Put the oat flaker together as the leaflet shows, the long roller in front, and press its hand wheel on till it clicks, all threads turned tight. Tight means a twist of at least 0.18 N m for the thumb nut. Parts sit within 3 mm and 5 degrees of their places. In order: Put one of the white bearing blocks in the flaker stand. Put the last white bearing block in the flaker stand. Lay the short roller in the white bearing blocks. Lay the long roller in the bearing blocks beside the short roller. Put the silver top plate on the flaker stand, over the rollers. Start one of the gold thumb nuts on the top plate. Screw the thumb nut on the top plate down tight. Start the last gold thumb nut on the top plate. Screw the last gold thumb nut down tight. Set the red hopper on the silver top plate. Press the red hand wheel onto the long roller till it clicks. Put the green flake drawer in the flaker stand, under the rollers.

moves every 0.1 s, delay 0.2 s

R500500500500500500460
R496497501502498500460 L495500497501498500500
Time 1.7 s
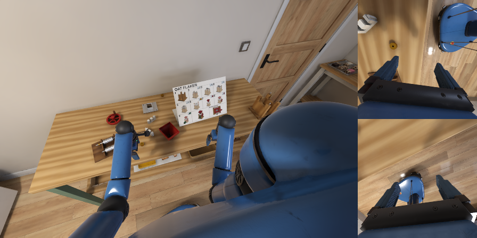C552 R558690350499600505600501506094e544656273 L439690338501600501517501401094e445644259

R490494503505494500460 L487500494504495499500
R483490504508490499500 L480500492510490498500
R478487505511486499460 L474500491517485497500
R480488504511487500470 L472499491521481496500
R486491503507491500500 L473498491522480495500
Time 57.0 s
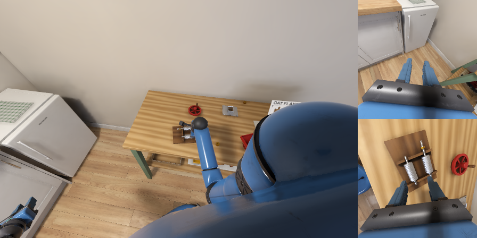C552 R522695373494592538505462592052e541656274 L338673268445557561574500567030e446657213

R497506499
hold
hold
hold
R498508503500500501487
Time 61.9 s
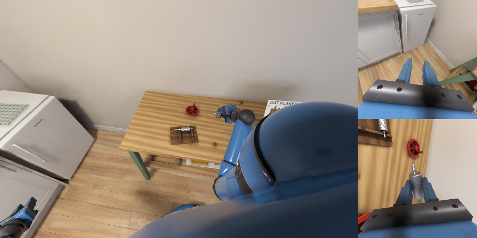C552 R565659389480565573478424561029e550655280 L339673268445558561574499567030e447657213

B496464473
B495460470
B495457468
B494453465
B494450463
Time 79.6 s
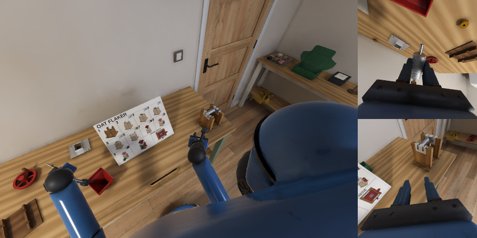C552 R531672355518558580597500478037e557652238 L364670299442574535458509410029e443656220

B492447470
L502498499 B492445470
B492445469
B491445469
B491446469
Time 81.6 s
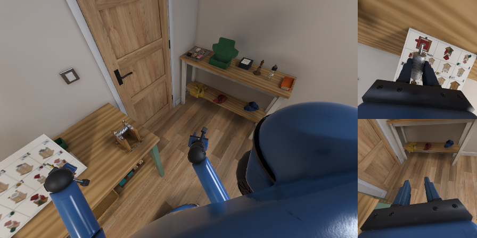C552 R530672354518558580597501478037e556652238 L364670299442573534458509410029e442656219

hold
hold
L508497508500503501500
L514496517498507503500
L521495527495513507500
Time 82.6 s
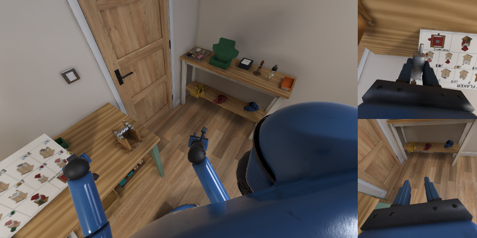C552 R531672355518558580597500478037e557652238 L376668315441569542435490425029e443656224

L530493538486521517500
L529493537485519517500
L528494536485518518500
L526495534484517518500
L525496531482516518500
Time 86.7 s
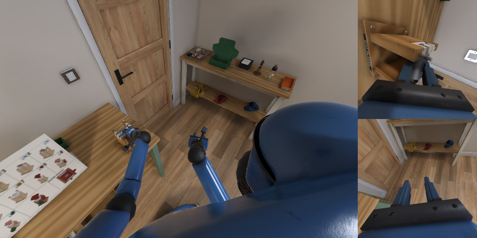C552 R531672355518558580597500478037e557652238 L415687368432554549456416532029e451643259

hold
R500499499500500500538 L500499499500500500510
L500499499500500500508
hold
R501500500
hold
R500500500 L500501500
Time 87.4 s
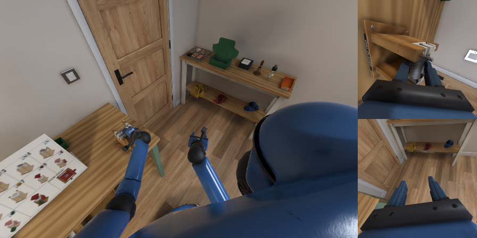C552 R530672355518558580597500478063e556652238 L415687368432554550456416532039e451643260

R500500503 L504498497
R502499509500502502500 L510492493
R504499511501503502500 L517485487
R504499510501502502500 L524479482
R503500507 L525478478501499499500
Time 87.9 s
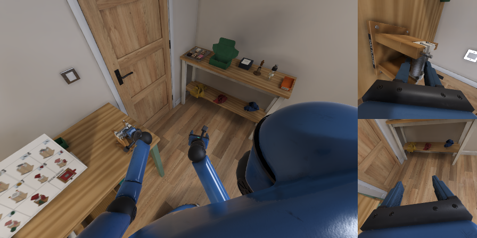C552 R531672357519558579597502476075e555652239 L418685365432554550456416532037e452644258

L520477476502498498500
L508480477507494495500
L493486481515490488500
L485492486521487483500
L484495489522487482500
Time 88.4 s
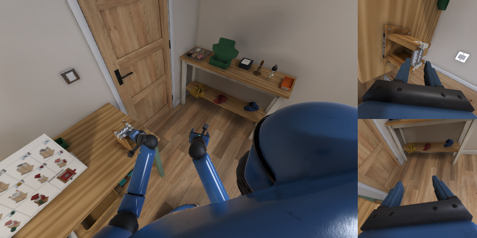C552 R532672360519558580597504475075e553653241 L427674354433555550449417522037e454650247

L487495491522488482500
L488495491521488481500
L488495491520487480500
L489495491520487480500
L489495491520487480500
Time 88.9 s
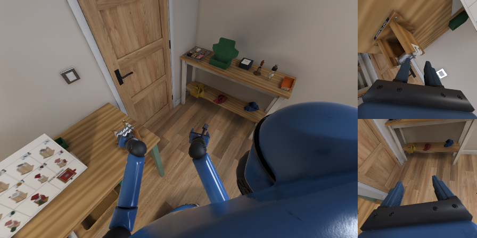C552 R532672360519558580597503475075e553653241 L419670347440555558421445472037e450654235

L488495491519488479500
L488496490518488478500
L489497490518487478500
L489497491517487478500
L489498492517487478500
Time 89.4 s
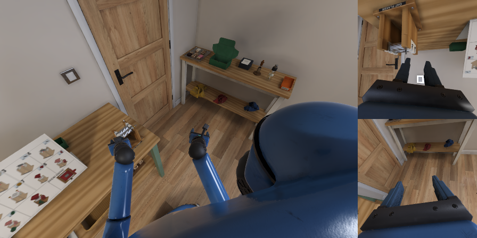C552 R532672360519558580597503475075e553653241 L413668343448556564419490443037e448655228

L489498491516487477500
L489498491515487477500
L489498491515486477500
L489499491515486476500
L490500491514487476500
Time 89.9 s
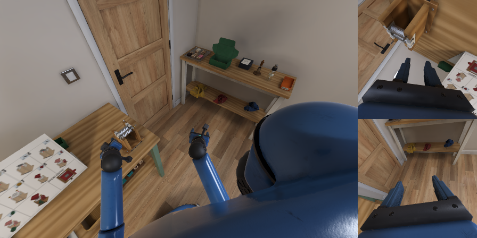C552 R532672360519558580597503475075e553653241 L407667338455556570443542429037e447656222

L490499491513487476500
L490500491513486475500
L489501492513486475500
L489501492512486475500
L490501491511486475500
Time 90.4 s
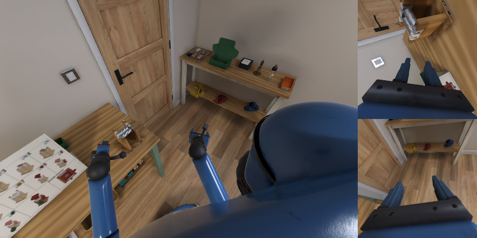C552 R532672360519558580597503475075e553653241 L401667333463556574490576436037e447657217

L490502491511486475500
L490502491510486475500
L490502491510486474500
L490502492509486474500
L490503492508486474500
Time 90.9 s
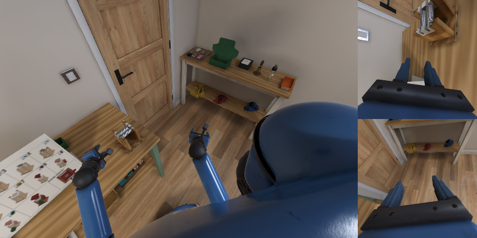C552 R532672360519558580597503475075e553653241 L396668328470557577544580458037e447657214

L489503491508486474500
L489503491508485474500
L490503491507485473500
L490503491507486473500
L489503491506486474500
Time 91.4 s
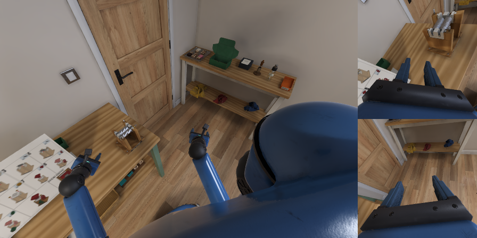C552 R532672360519558580597503475075e553653241 L390670323478557579585551488037e447657214

L488503490505486475500
L487503489505487478500
L487504489503489484500
L489504490502492490500
L492502493501496495500
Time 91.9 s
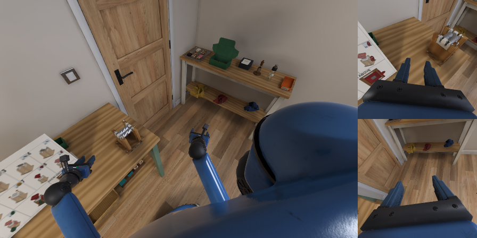C552 R532672360519558580597503475075e553653241 L384671318484557580599507515037e447657214

hold
hold
hold
hold
hold
R500500500 L500500501
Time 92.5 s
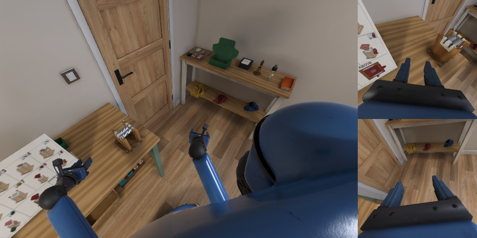C552 R532672360519558580597503475075e553653241 L381672315483557580598500520037e446657214

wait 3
R500500500 B501502501
B502506505
B504512511
B506519518
B508526523
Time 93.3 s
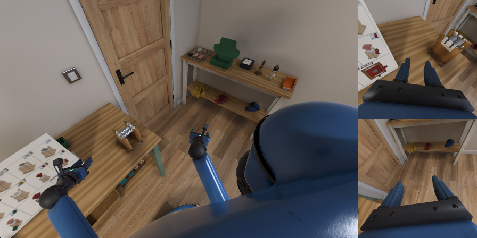C552 R531672360518558580597504475075e552653241 L380672315483557580598500520037e446657214

B509532528
B511537534
B512541539
B514546543
B515551547
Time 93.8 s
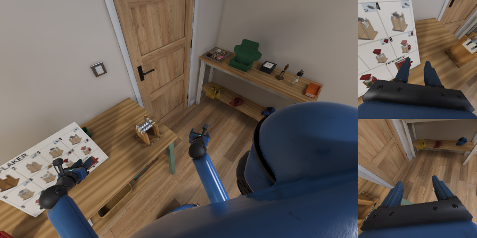C552 R532672360519558580597504475075e555653241 L381672315483557580598500520037e448657215

B516555550
B516559554
B517563557
B518565560
B518566561
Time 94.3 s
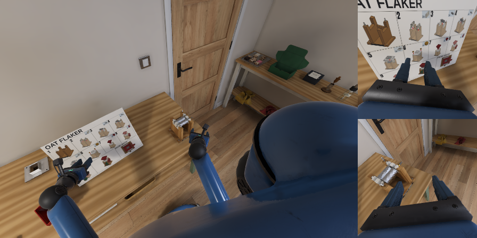C552 R532672359519558579597503475075e557653240 L381672315483557580598500520037e449657215

B518568562
B519569563
B519569563
B519569563
B518568562
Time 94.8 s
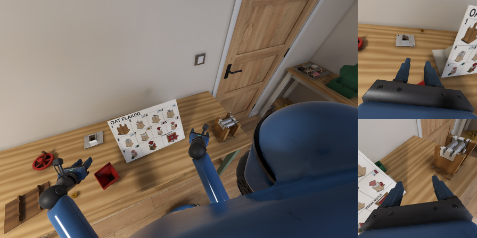C552 R532672360519558580597503475075e557653240 L381672315483557580598500520037e450657216

B518566561
B517563558
B517560556
B516557553
B515554549
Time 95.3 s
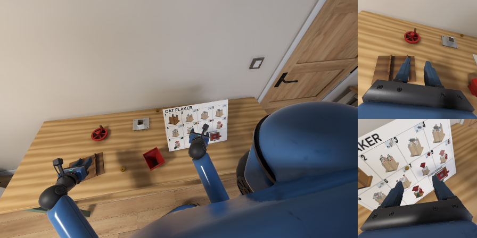C552 R532672360519558580597503475075e554653241 L381673315484557580598500520037e447657214

B514549545
B513544541
B512539537
B511534531
B509528526
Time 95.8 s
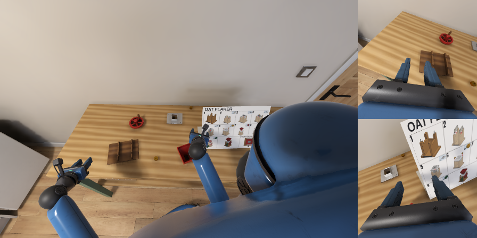C552 R532672360519558580597503475075e554653241 L381673316484557580598499520037e447657214

B507522520
B505515515
B503509509
hold
hold
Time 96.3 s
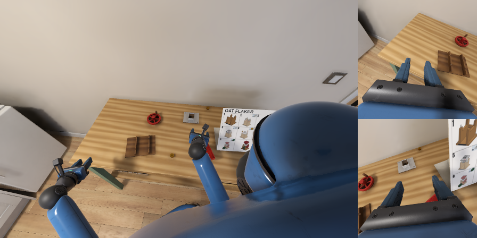C552 R532672360519557580597503475075e555653241 L381673316484557580598499520037e448657215

hold
hold
hold
hold
R498504509
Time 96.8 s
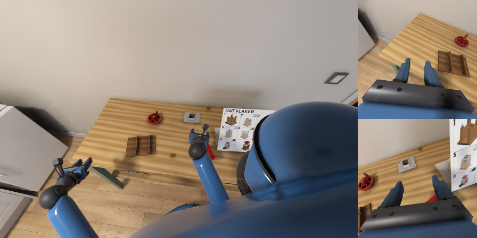C552 R532672360519558580597504475075e552653241 L381672316483557580598500520037e446657214

R498509520500500501500
R498516533500500502500
R497521544500499502500
R496523549500497501500
R494523549500497500500
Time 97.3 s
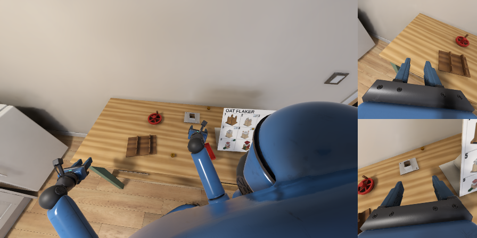C552 R531679374517558580597505475075e547656252 L381672316483557580598500520037e446657214

R494523549501496500500
R495523549500495499500
R495523549500495499500
R495523548500495498500
R496521544500495498500
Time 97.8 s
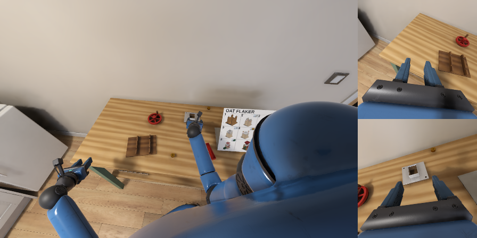C552 R528690398512558581598505482075e541657271 L381672316483557580598500520037e446657214

R496517537500496498500
R497512526499497497500
R498507515499498498500
R499503506500499499500
hold
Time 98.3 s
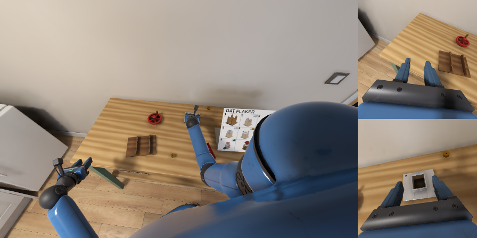C552 R526700418509558581599500489075e537652292 L381672315483557580598500520037e446657214

hold
hold
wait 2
R501500501
hold
hold
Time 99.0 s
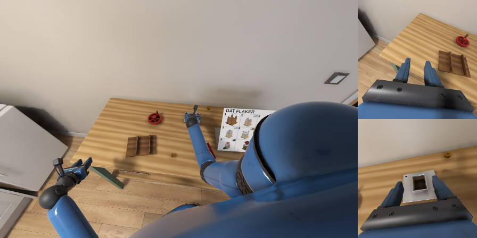C552 R526700419509557581599500490075e536652294 L381672316483557580598500520037e446657214

hold
R501505504
R502511508
R502514510
R502515511
R502515511500501500500
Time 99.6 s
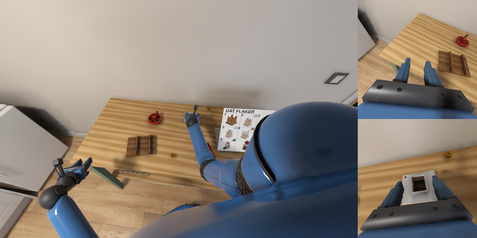C552 R527703421509557581599500489075e536651297 L381672316483557580598500520037e446657214

R502514509
R501511507
R501508506
hold
R500501500
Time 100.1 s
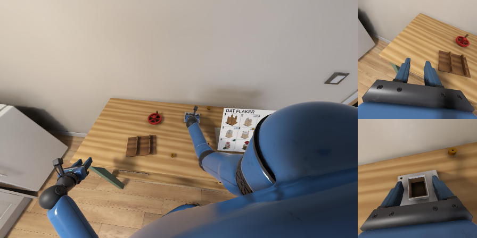C552 R527711426509557581599500489075e535647306 L381672316483557580598500520037e446657214

hold
hold
hold
hold
R500500500500500500467
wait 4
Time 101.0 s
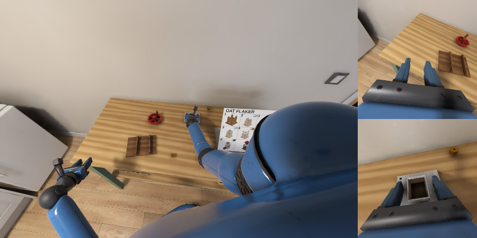C552 R527712427509557581599500489075e535646307 L381672316483557580598500520037e446657214

hold
hold
hold
R500495500
R500486500
R500475501
